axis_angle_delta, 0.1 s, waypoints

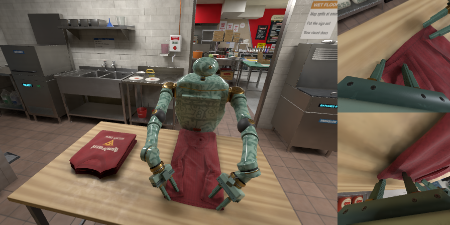R 741 -93 820, 28 58 -76, -83 55 10, 46. L 741 101 820, 29 -55 -78, -82 -56 9, 45. Base. Camera 1213 -24 1467, -88 -17 -43, -20 98 2

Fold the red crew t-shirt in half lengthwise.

right position: 0.1 0.0 -0.3; rotation: -0.35 0.91 -0.20 0.5; gripper: 4.6
left position: 0.0 0.0 -0.6; rotation: 0.13 0.96 0.26 0.5; gripper: 4.6
base: 0.0 0.0 0.0
